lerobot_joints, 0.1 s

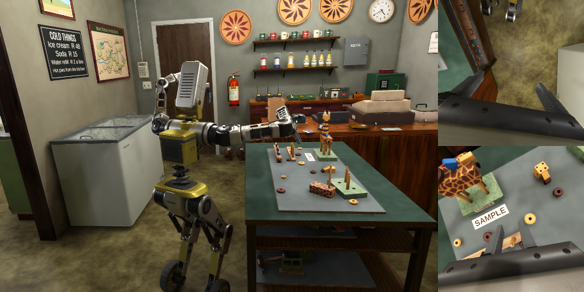R joints 102 63 -95 87 -115 102 99, 489 -483 140, 9 -49 -86, -98 -18 0, 32. L joints 149 23 -129 67 141 -104 32, 448 191 368, 0 0 -100, 0 100 0, 110. Torso joints 347. Base. Camera -1117 -907 635, 81 50 -30, 52 -86 -5
{"right_j1.pos": 101.5, "right_j2.pos": 63.0, "right_j3.pos": -94.7, "right_j4.pos": 86.8, "right_j5.pos": -115.0, "right_j6.pos": 101.7, "right_j7.pos": 98.6, "right_grip.pos": 29, "left_j1.pos": 148.6, "left_j2.pos": 23.1, "left_j3.pos": -128.9, "left_j4.pos": 67.4, "left_j5.pos": 140.6, "left_j6.pos": -103.9, "left_j7.pos": 31.7, "left_grip.pos": 100, "t1.pos": 346.7, "forward.pos": 0.0, "left.pos": 0.0, "turn_left.pos": 0.0}

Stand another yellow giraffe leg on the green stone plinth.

{"right_j1.pos": 100.3, "right_j2.pos": 54.6, "right_j3.pos": -94.0, "right_j4.pos": 80.5, "right_j5.pos": -114.5, "right_j6.pos": 102.0, "right_j7.pos": 100.4, "right_grip.pos": 29, "left_j1.pos": 148.6, "left_j2.pos": 23.2, "left_j3.pos": -128.9, "left_j4.pos": 67.5, "left_j5.pos": 140.6, "left_j6.pos": -103.9, "left_j7.pos": 31.7, "left_grip.pos": 100, "t1.pos": 346.7, "forward.pos": -0.1, "left.pos": 0.0, "turn_left.pos": 0.0}
